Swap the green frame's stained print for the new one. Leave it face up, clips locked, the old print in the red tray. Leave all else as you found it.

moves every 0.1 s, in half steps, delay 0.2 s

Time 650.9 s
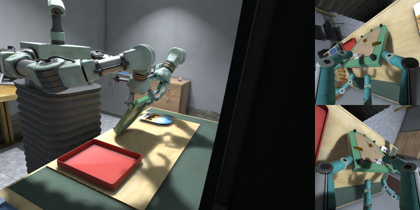C517 R487558441495583556551454573080t500452647i541524646m459524646e421527396 L500558469454583467522546586079t500546646i542476646m458476646e496538545

R555602481487500464500t500512499e503572512 L551602467482500467500t500490499
R547608487489500468500 L540608472483500470500t500491499
R537610491490500472500 L531610476485500474500
R526606495492500475500 L520608481486500478500
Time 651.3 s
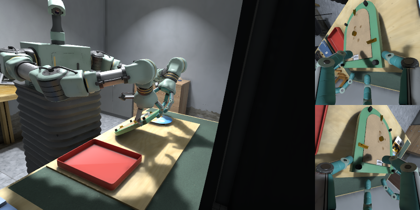C517 R497574436510586549542451577079t500453647i541524646m459524646e421536396 L509573465469587460531548582079t500547647i542476646m458476646e495546546

R517598499494500481500t500511498 L513600484490500482500t500491499
R510582502496500486500 L503584488493500488500
R504566505t500510498 L501566491
R502548506 L497548493t500491499
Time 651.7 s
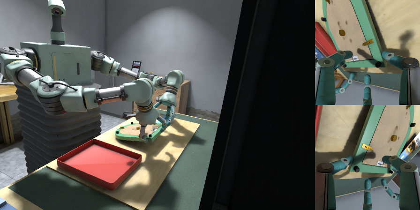C517 R500588435519587545537451579079t500453647i541524646m459524646e420544397 L513588463477587457535549580080t500547647i542476646m458476646e493554547

R500532506t500509499 L496534495
R496518500t500508499 L499518503
R490504491 L501506513
R487486484 L503486518t500492499
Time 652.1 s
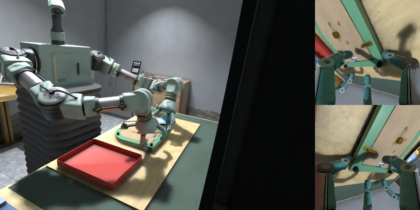C517 R501597434521587545537451579078t500454646i541524646m459524646e419550398 L514597463479587456536549579079t500547647i542476646m458476646e490559548

R486466482t500505500 L505466517
R489434483t500502500 L504434516t500497499
R490408487t500495501 L504408514t500505500
R493396490t500492501 L502398510t500508501
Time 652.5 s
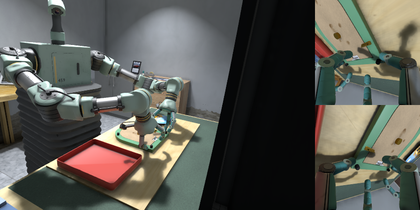C517 R500593432521587545536450579074t500461646i541524646m459524646e417549395 L515593465479587455536550579074t500540646i542476646m458476646e491558550

R492404492 L501404508
R493432494t500496500 L498432505
R495460498
Lt500501500
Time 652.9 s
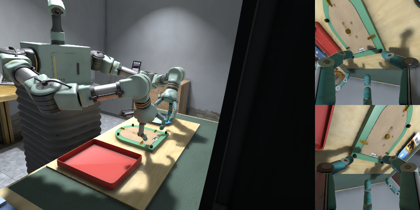C517 R499579431521587545536450579079t500453647i541524646m459524646e418540393 L516579467479587455536550579079t500547647i542476646m458476646e493550551

L497492499
hold
hold
R487500510496500502500t500504500i496498500m503498500 L494498500500510494500t500496500i496502500m504502500
R475502524493500503500t500510493i490494491m510494491 L489500500501520487500t500490493i490506491m510506491
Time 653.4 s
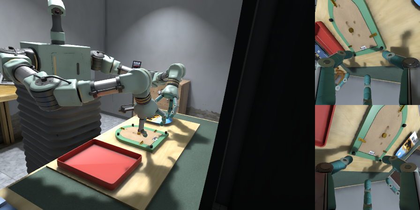C517 R499577430521587545536450579080t500452647i541524646m459524646e418539393 L516577467479587455536550579080t500548647i542476646m458476646e494549551

R456506545485500506500t500512490i490494490m510494490 L486504502504540474500t500488490i490506490m510506490
R440508564478500509500t500512488i489494488m511494488e501506502 L481508501508556466500t500488488i489506488m511506488
R429510578475500513500t500511492i490495493m510494493 L477510503510570461500t500489492i490506493m510506493
R425512584471500514500t500507496i491495496m509494496 L475510502511578459500t500493496i490506496m510506496
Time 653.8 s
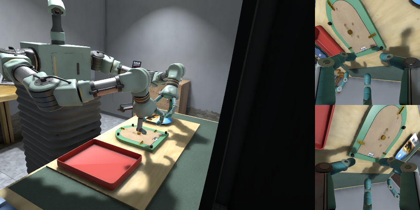C517 R496578434519589541537454581056t500464639i531518638m469518638e417540392 L515578467481589458549546574056t500536638i531482638m469482638e494547550

R424514587471500514500t500504499i491495499m509495499 L475510502513582460500t500496499i492505499m508505499
R424514587471500514500t500502500i490494500m510494500 L475512502514582461500t500498500i490506500m510506500
R426516586471500514500t500503500i496497500m504498500 L475512502516584465500t500497500i496502500m505502500
R428516581472500512500t500506500i496497500m504497500 L475512502517584469500t500494500i495503500m505503500e506470469
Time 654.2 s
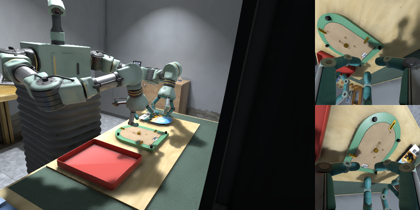C517 R485581447513595528540470587033t500473633i520512633m480511633e419539394 L512580468486595470582528549033t500527633i520489633m480489633e496541548

R432518576474500511500t500506500 L475512502518584471500t500494500
R436520568476500510500t500505500m502499500 L475514502520584474500t500495500
R443524561481500510500t500505500 L477518501519578479500t500495500
R450526556482500510500t500500499i499499499m502500499 L478522500519572483500t500500499i499500499m501500499
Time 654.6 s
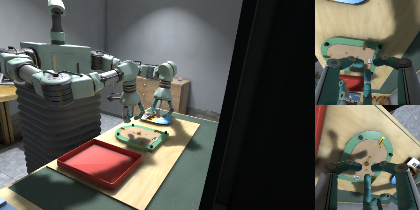C517 R474584459507599513541485590021t500479633i515508633m485508633e424537400 L509583468492598484599510510020t500521633i514492633m486492633e497537545

R456528549484500509500t500502498i496498497m504498497 L481526501516564487500t500498498i496502497m504502497
R460532543486500508500t500503500i499500500m500499500 L483532501515556489500t500497500i500499500m499500500
R471534530t500503499i498499499m502499499 L487538501510542493500i501499501m499499501
R481538517494500502500t500504498i496498498m504498498 L490544502507526495500i502499501
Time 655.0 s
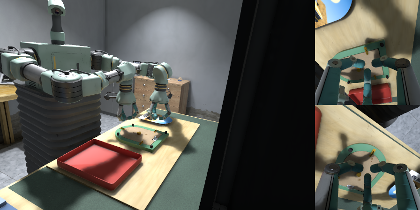C517 R467588467502600504542496591015t500482632i512507631m488507631e428537407 L506587469497600496596501473014t500518632i512493631m488493631e497533540

R492532506t500500501i502501501m498501501 L494542500
R494524502 L496534500
R498514501i503502502m497502502 L497520499502502499500
hold
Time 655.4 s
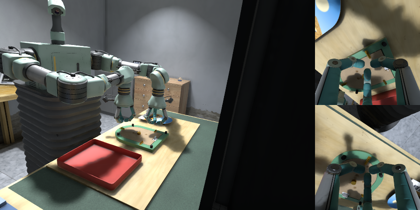C517 R464593470500600500542500591010t500485631i511506631m489506631e428539409 L505593469499600500591500459015t500516633i513492632m487492633e497535539

hold
L496498500
hold
hold
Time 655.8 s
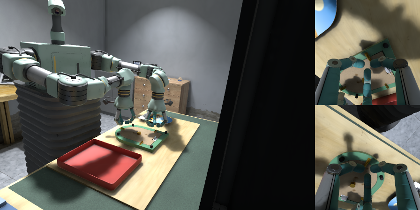C517 R464595470500600500542500591016t500484633i513508633m487508633e428540409 L505596469500600500591501458015t500516633i514492632m487492633e497536539

R497508499 L497506499
R498518501 L497516499
R498530501 L497528499499502498500
R498534501t500505499i496498500m503498500 L497534499t500495500i497502500m504502500
R498530501t500506499i496497500m504497500 L497530499i496503500m504503500
R497522499t500505500i496497500m504497500 L498522501t500495500m504503500
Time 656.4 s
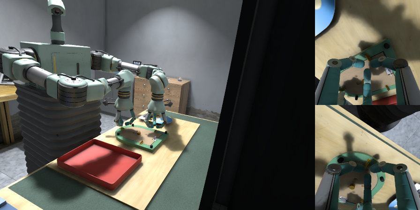C517 R464599470500600500542500591016t500484633i513508633m487508633e428543410 L505598469500600500591500458015t500515633i514492632m487492633e496538539

Rt500504500i496497500m504497500 Lt500495500i496502500m505503500
R496506500t500502500i495498500m505498500 L498504501t500500499i496502500m505503500
Rt500499500i495498500m505498500 Lt500501500i496502500m502501500
Rt500499500i499499499m501499499 Li496503500m499500499
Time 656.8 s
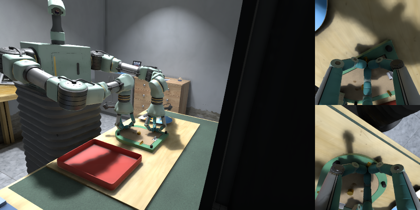C517 R464602470500600500542500591005t500490632i509505633m491505633e428545410 L505602469500600500591500457004t500510633i510495633m491495633e496540539

Rt500505497i493495494m507495494 Lt500498499i497502497m504503496
R497500499500496500500t500511493i487492487m513492487 L496500500500496500500t500497499i496503496m506504496
R496498502500476500500t500514491i483490483m517490483 L499500498500476500500
R498498505500450500500 L501500497500450500500
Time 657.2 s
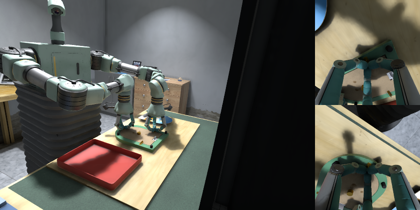C517 R464602470500600500542500591002t500490632i507504633m493504633e427545410 L505602469500600500591500457001t500510632i507496633m493496632e496540539

R498498510500418500500 L507500495500418500500t500497499
R495498515500394500500 L511500495500394500500
R492498517500378500500 L514500496500376500500t500496498i495503496m505506496
R489498515500370500500 L516500497500368500500i494503495
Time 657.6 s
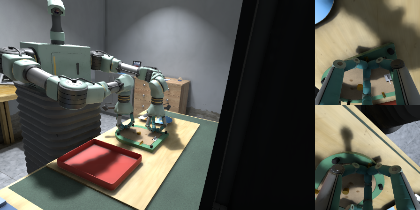C517 R464602470500600500524500597000t500491632i505505632m494505632e428543410 L505602469500600500597500476001t500510632i507496633m495494632e496541539

R487498514500366500500 L516500502500366500500t500495497i493504494m506507495
R483498511500366500500e506470504 L517500504500364500500m506508495
R481498510500364500500 L515500509500364500500t500494496i492505493m506508494e495522498
R479498507501368502500 L513500510500366500500e498510501
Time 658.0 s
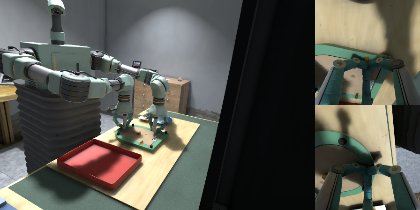C517 R464602473500600500452500588000t500491632i505505632m494505632e430536412 L508602468500600500588500547001t500510632i507496633m496494632e495546537

R480498504501384502500t500513490 L511500511500382500500t500492495i490506492m507509493
R482498503501406502500 L508500509500406500500
R486498502500438500500 L505500507500438500500t500491494i489506491m508510493e500502500
hold
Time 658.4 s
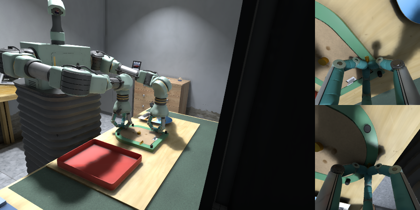C517 R461602474500600500408500540000t500491632i505505632m494505632e431531412 L510602469500600500541500591001t500510632i508496632m496494632e495548538

Rm516490485 L502500504502484499500t500490493i487507490m508511492
Rt500511493i488491489m513492489
R492498501t500504498i496497497m505497497 Lt500489491i486507488m509511490
Rt500499500i501500500m500501500
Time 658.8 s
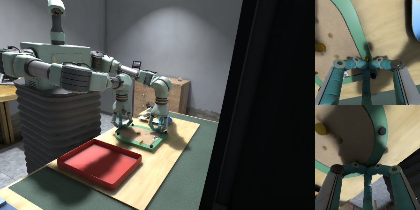C517 R461602474500600500402500521000t500490632i505505632m494504632e431530412 L510602470500600500522500598001t500510633i508496633m497494632e495547538

R494498500t500498500i502501500m498502500 Lt500488490i485508487m510512489
Rt500497500i503502500m497503500
R496498500t500496500i503503500m497503500 Lt500487489i483509485m511513488
R497496499t500495499i506503500m495503500
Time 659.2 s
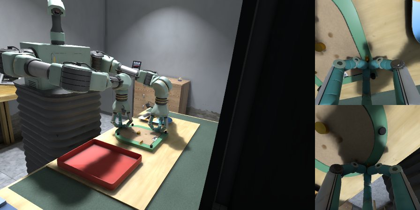C517 R460602474500600500402500520005t500487633i507505632m492505632e431530412 L510602470500600500522500598001t500510633i508496632m497494632e495547538

R497488499 Lt500486488i482509484m512514487
R501478497t500499500 L500500500
R509466485500502500500t500502501m498500501
R522458469500506500500i501500500
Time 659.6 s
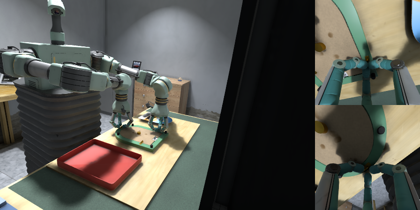C517 R460602474500600500402500520015t500482632i512508632m488508632e431530412 L510602470500600500521500598001t500510633i508496632m497494632e495547538

R549464436500512500500
R573474406500518500500
R591488381500520500500
R601494368500522500500
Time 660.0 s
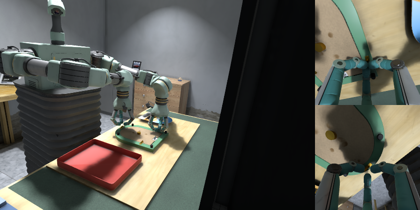C517 R463597471500600500403500523016t500484633i513508632m486508633e430526410 L510602470500600500521500598001t500510633i508496632m497495632e495547538

R602498366500524500500
R598498372499522498500 Lt500485488m511515488
R579498395499518498500
R557498424499514498500
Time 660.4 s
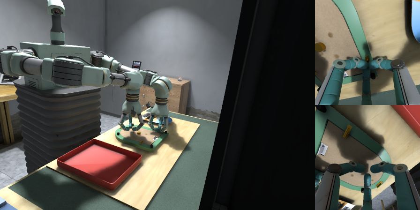C517 R478596452499600500406499533016t500484633i513508632m486508633e427524405 L510602470500600500521500598001t500510633i508496632m497495632e495547538

R533498454
hold
hold
hold
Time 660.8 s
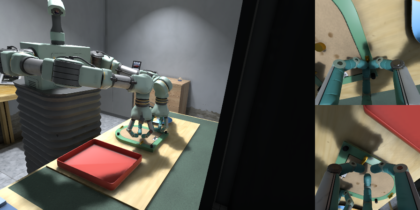C517 R489596438499600500409499542016t500484633i513508632m486508633e428525405 L510602470500600500521500598001t500510633i508496632m497495632e495547538

hold
R498506501 Lt501485487m510516488
R499516503500498500500
R501528502
R501534502t500505500i497497500m504498500
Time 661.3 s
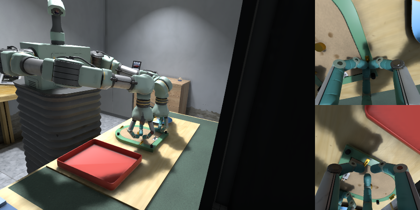C517 R490596437500600500409500542016t500484633i513508632m486508633e428525405 L510602470500600500521500598001t500510633i508496632m497495632e495547538

R499530503i496497500
R498522501t500505500m505497500
Rt500505500i496498500m505497500
R497504499t500500499i496498500m505497500
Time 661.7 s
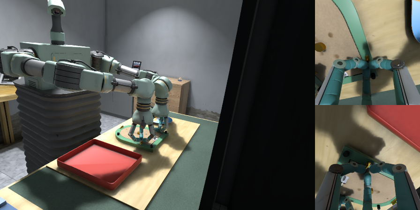C517 R490601438499600500409499541008t500489633i511506632m489506633e428529407 L510602470500600500521500598001t500510633i508497632m497495632e495547538

Rt500499500i496498500m505497500 Lt501484486m509516489
Ri496497500m504497499
Rt500502499i497498497m504497496
R496500500499496498500t500508495i490494491m510493490
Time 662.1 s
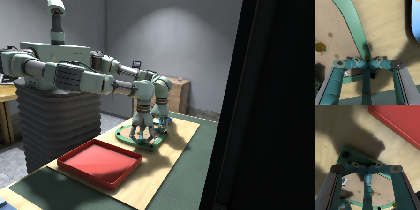C517 R490602438500600500409500541002t500489632i507504633m494504634e428529407 L510602470500600500521500598001t500510633i508496632m497495632e495547538

R493500499499476498500t500513492i485491485m516490484
R491500499502450499500t500514491i484490484m517489483
R486500497500418500500
R481500497500394500500t500513490 Lt501484486m508517490
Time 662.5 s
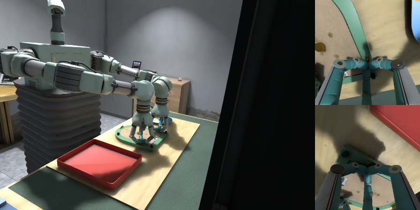C517 R490602438500600500406501533000t500490632i506504632m495504633e428529406 L510602470500600500521500598001t500510633i508496632m497495632e495547538

R481500495500376500500
R481500491500370500500
R482500488501366502500 Lt501485487m515512484
R483500485501364502500
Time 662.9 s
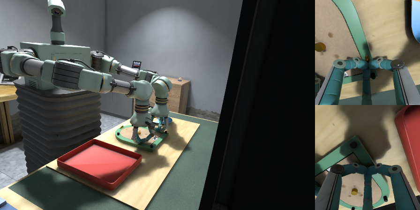C517 R488602437501600500403501476000t500490632i506504632m495504632e427526405 L510602470500600500521500598000t500510633i507497632m497495632e495547538

R487500484500364500500
R488500481500368500500
R490500482500384500500
R492500486500406500500
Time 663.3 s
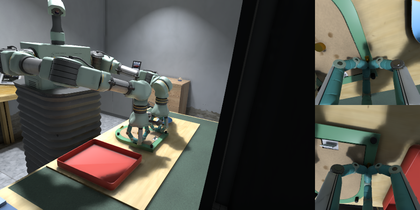C517 R487602436500600500442500419000t500490632i506504632m495504632e427524403 L510602470500600500521500598000t500510633i508496632m497495632e495547538

R493500490500438500500
R494500492
hold
Rt500511493i488492489m513492488 Lt500488491i486508489m511509489
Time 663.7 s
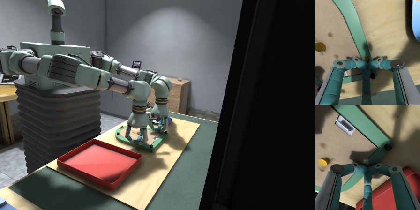C517 R487602435500600500477500403000t500489632i505505632m495504632e426523403 L510602470500600500521500598000t500510633i508496632m497495632e495547538

Rt500504498i496497497m505497497 Lt500496497i495503497m504504497
R493498494t500499500i501500500m500501500 Lt500501500i501500500m499500500
Rt500498500i502501500m498502500 L499500503t500502500i502499500m498499500
Rt500497500i503503500m498503500 Lt500504500i502498500m497498500
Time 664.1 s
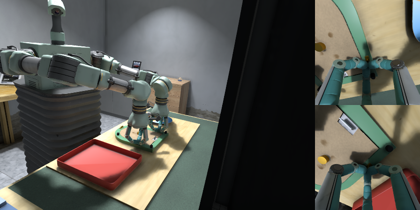C517 R487602434500600500480500402001t500488633i506504632m494503633e426522403 L510602470500600500521500598001t500510633i509496633m497495632e495547538

Rt500497500i503503500m497502500 L499498503t500505500i502497499m496498500
R497498497t500495499i505503500m494503499 Li503497500m489497501
Rm494503500 Lm488497502
Rt500498500i504501500m496502500 Li502498500m489498502
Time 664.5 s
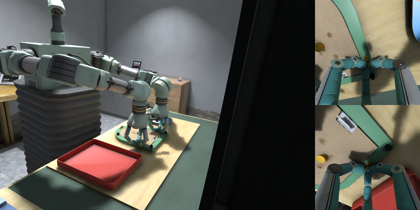C517 R486602434500600500480500402011t500483633i510507632m490506633e426522403 L510602470500600500521499598010t500515633i512494632m493492631e495547538

Rt500502500 L497494499m496501501
R496488500 L497488499m501502500
R496478502t500502500 L498478501500502500500
R497466508500502500500 L499464507500510500500
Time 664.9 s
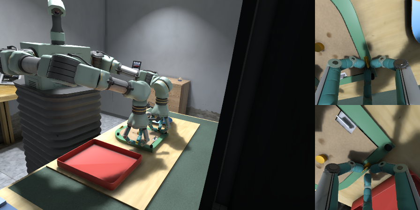C517 R486602434500600500480500402016t500483632i514508632m487508633e426522402 L511602470500600500521500598017t500516633i513492632m484491633e495547538

R497460519500504500500t500496500i504502500m496502500 L503456518500524500500t500502500i502499500m500499500
R497462538500510500500t500493500i506503500m493503500 L508454534500546500500
R496468558500516500500m494503500 L513460547500566500500t500501500
R496480578500520500500 L516468558500582500500
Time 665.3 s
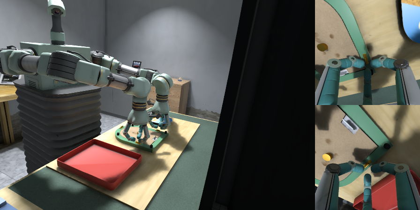C517 R486597436500600500479500402023t500480632i517510632m483510633e426519403 L511597472500600500530500595018t500517633i515491632m485491633e496543541

R496488588500524500500 L519474566500592500500
R496494593500524500500e525516550 L521476571500596500500
R494496589500524500500e526516552 L521476571500598500500
R494498574500520500500 L521476569500596500500
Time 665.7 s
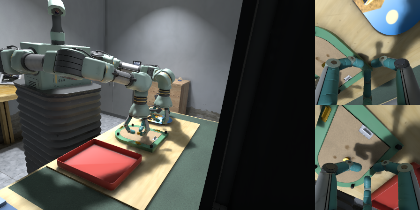C517 R486595448500600500468500405030t500477632i520511632m480511633e429518410 L514593482500600500569500572019t500517633i515491632m485491633e496537550

R495498554500516500500 L518478564500592500500
R496498532 L514482553500574500500
L509486537500556500500
L505492522
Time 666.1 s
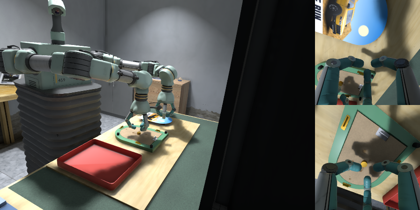C517 R486595458500600500459500409030t500477632i520511632m480511633e432519414 L517590491500600500593500537019t500517633i515491632m485491633e496533557

hold
L500496504500506500500
hold
hold
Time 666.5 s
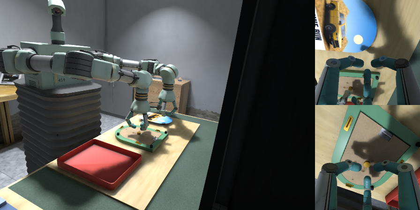C517 R486595459499600500458500409030t500477632i520511632m480511633e432519416 L519589494500600500598500518019t500517633i515491632m485491633e495530561

hold
hold
R496508500
R494518500
R494532500
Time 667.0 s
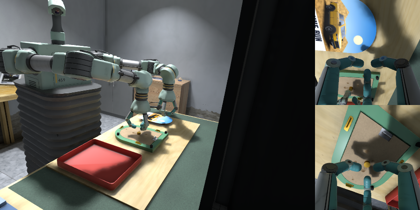C517 R486595459500600500458500409030t500477632i520511632m480511633e432519416 L519589495500600500598500518019t500517633i515491632m485491633e495530561

R494538500501500497500t500505500i497498500m504498500
R496534500i496498500
R496524500t500505500i496498500m505498500
R497512499t500504500i496498500m505498500
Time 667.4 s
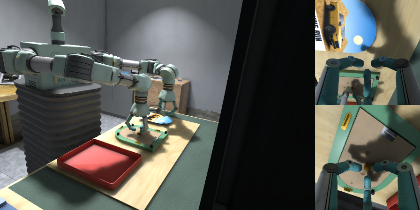C517 R486601459500600500458500409024t500480632i518510632m482510633e432523415 L519589495500600500598500518019t500517633i515491632m485491633e495530561

R496504500500500500500i496498500m504497500
Rt500503500i496498500m504497500
Rt500499500i496497500m504497500
Rt500500499i498499499m502499498
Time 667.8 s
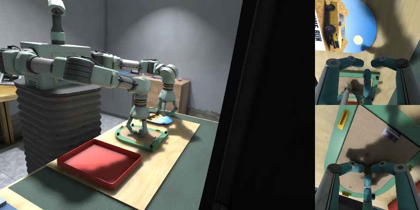C517 R486602459500600500458500409015t500484632i513508633m487508633e432524415 L519589495500600500598500518019t500517633i515491632m485491633e495530561

Rt500505497i494496495m507496494
R498496501t500509495i489494491m511494491
R498490501t500506497i492496494m508495494
R497480499
R496468495
R490456487
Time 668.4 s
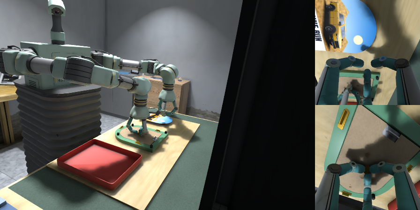C517 R486602459500600500458500409013t500485632i512507632m488507632e432524416 L519589495500600500598500518019t500517633i515491632m485491633e495530561

R481446475
R465442454t500506496i492495494m509495494
R445446432t500507495i490494493m510495493
R425452404t500508494i489494491m511494492
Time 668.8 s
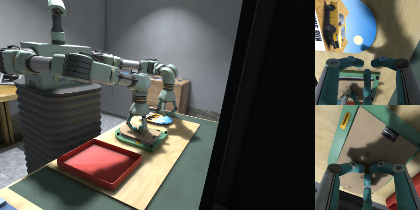C517 R485597458500600500458500409012t500485632i512507632m488506632e432520414 L519589495500600500598500518019t500517633i515491632m485491633e495530561

R406462386t500509494i488493491 L496496495500502500500
R392468374m511493492 L491496480502508499500
R386472368 L485498459502518499500
R385474366 L474498424502534499500
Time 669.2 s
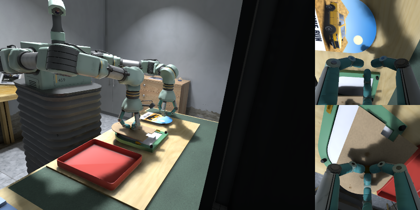C517 R474589443501600500458501409012t500485632i512507632m488507632e420512395 L519589494500600500598500518019t500517633i515491632m485491633e495530561

R385474366 L466500393500548500500
R385476366 L459500367500558500500
R387476366 L455502358499562498500
R391476361 L455504358499562498500
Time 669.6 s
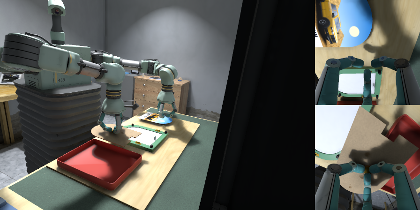C517 R457586422501600500458501409012t500485632i512507632m488506632e401508377 L516589483500600500600500500019t500517633i515491632m485491633e497530548

R397476359 L456508365499558498500
R405478353 L461516382500546500500
R415478349 L466524404500534500500
R422480351 L474524433
